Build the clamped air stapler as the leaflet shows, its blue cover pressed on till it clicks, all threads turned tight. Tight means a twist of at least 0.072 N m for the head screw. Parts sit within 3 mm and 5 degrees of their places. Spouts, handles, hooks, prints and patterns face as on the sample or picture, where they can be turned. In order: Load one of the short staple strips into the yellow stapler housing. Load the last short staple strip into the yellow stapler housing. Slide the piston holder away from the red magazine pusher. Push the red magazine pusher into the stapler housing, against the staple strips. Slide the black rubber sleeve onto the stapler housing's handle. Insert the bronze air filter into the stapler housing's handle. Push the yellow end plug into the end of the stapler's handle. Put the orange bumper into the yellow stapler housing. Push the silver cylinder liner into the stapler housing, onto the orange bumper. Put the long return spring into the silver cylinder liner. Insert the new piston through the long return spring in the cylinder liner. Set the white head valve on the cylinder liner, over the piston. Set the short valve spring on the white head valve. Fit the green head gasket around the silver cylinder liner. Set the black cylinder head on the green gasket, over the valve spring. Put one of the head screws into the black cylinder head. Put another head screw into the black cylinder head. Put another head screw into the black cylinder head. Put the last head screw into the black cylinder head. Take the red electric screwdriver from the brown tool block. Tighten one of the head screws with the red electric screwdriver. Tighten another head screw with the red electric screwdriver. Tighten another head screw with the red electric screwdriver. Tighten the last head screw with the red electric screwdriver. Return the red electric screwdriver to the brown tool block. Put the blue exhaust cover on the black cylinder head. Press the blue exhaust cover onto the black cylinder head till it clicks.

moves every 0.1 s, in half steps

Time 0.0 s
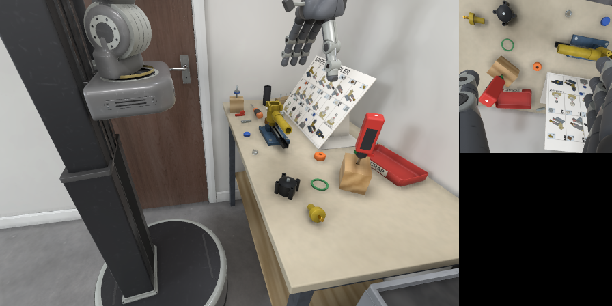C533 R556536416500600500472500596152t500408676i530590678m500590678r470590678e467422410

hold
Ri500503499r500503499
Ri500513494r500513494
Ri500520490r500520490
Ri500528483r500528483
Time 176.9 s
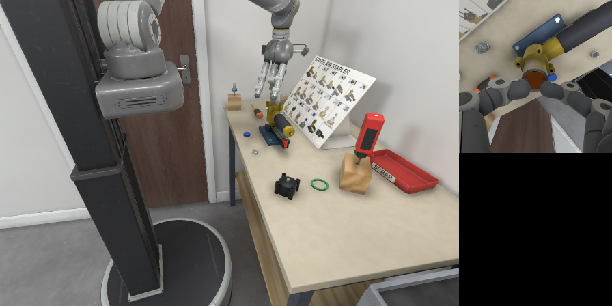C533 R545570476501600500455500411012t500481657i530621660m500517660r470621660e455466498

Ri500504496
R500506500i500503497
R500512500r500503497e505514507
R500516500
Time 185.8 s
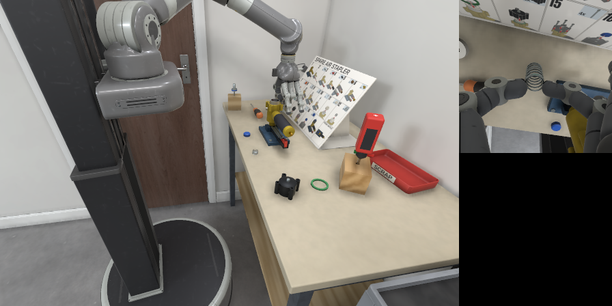C533 R561592505501600500533500405019t500477658i530604672m500519660r470601674e472479500

R476414449501480502500r500500499e474424474
R471420443499480503500i500499500r500499500
R469424437498480501500i500497501
R464432432498478501500
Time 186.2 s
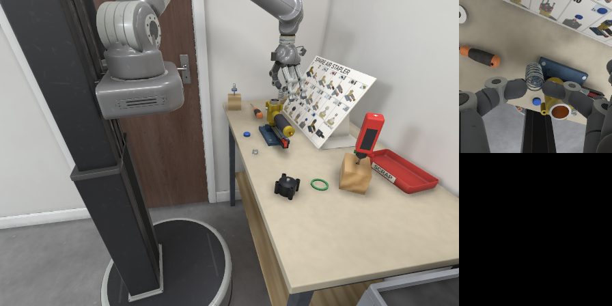C533 R555575493501600501546500411019t500477658i530601673m500519661r470601673e465462493

R461442425498478501500
R461460429498478501500
R467480438498478501500
R479504459498486501500
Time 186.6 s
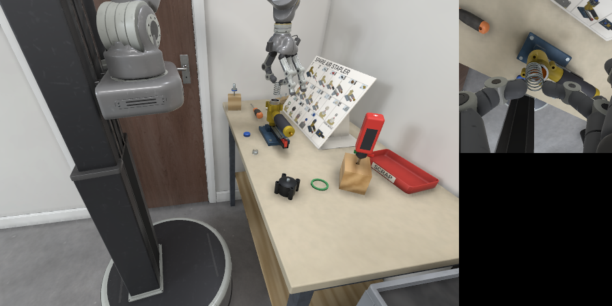C533 R546565478501600501561500421019t500477658i530600674m500519661r470601673e460448483

R491520482499494503500
R499518496
R500508500
R499500498
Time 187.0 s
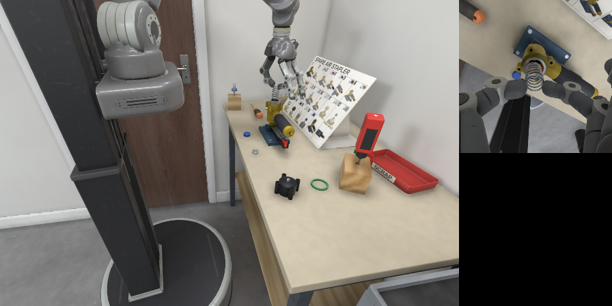C533 R545569476500600500563500422019t500477658i530600674m500519661r470601673e461448483

hold
hold
R500502500499500498500
hold
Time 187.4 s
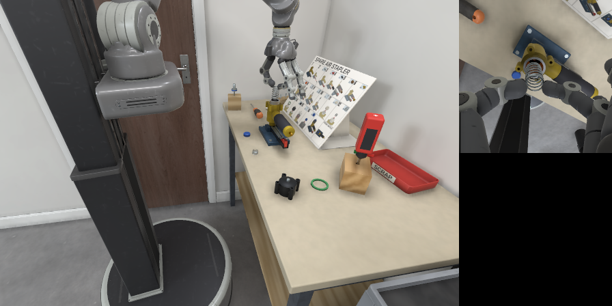C533 R545568475500600500563500422019t500477658i530600674m500519661r470601673e461448483

R500502500499500496500
R500504500
R498512501
R498518501
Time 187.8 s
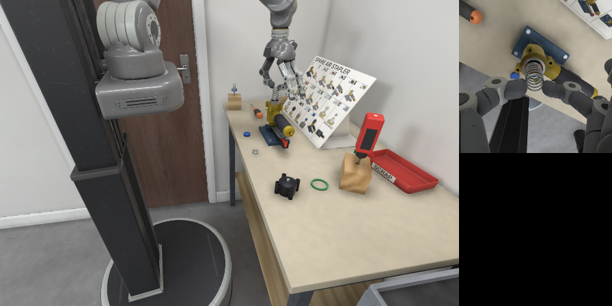C533 R545569475502600499563498422019t500477658i530600674m500519661r470601673e460448484

R499524498e505516513
R501526497
R500528500
R500526500
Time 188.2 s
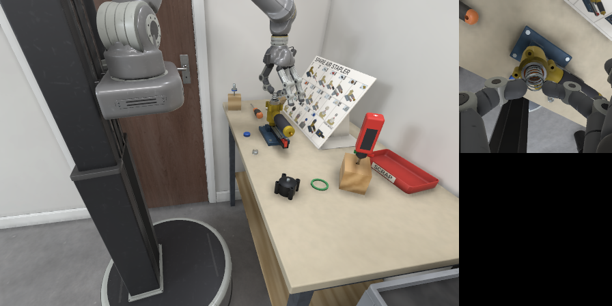C533 R545575475502600499563498422019t500477658i530600674m500519661r470601673e462452486

R499524498
R499520498
R500512500
R500504500
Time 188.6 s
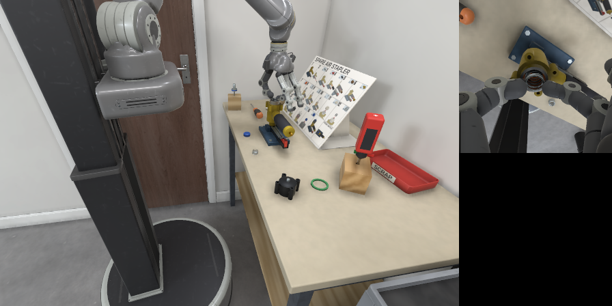C533 R545580475502600499563498422019t500477658i530600674m500519661r470601673e464454487

hold
hold
Rt500502499m500497498
Rt500501500m500499500
Rt500498500m500502500
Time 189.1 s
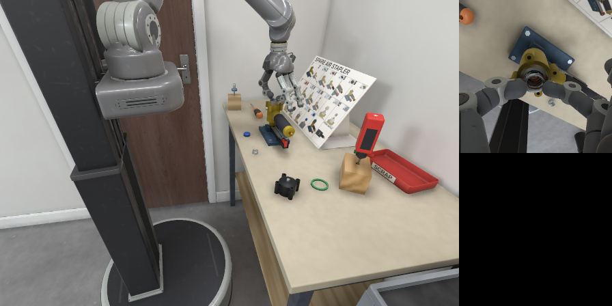C533 R545580475502600499563498422019t500477658i530600674m500519661r470601673e464454487

Rt500497500m500503500
Rt500495500i500503498m500506500r500503498
Rt500498500i500513492r500513492
Ri500515491r500518489
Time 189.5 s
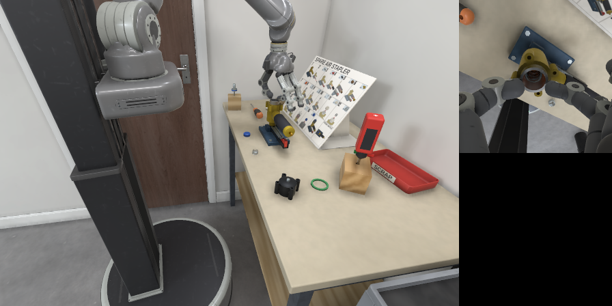C533 R545580475502600499563498422027t500473658i530603671m500523661r470604671e464454487

Ri500514491m500501499r500517489
Ri500511492r500511492
Ri500509493r500506494
Ri500507495r500504496
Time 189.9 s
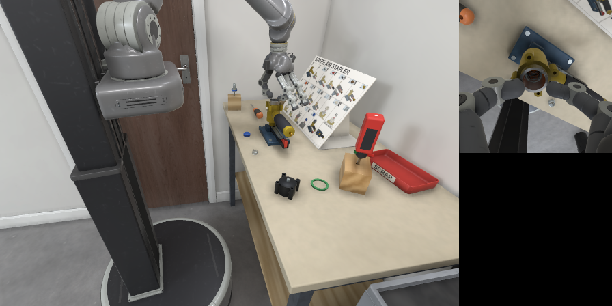C533 R545580475502600499563498422028t500474658i530620661m500524660r470622660e464454487

Ri500505496
hold
R500492500
R500476500i500503497
